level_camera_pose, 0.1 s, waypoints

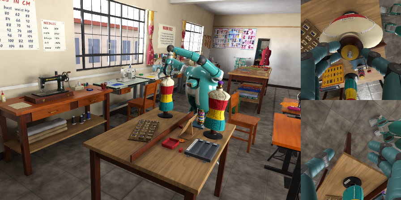R 172 420 2410, -1 100 0, 100 1 7, 59, tips 0 -39 146, 12 38 146, -12 38 147. L 188 285 1952, -1 100 0, 79 1 61, 36, tips 0 27 146, 12 -26 147, -12 -26 147. Base. Camera 1492, 1 27 96, 100 -5 0
R543605853499600500600501507059t500500500i500500500m500500500 L547571738499600500579501561036t500500500i500500500m500500500 B500500500

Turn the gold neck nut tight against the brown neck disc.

R543605852499600500600501507060t500499500 L547571738500600501543500590037t500499500m500501500
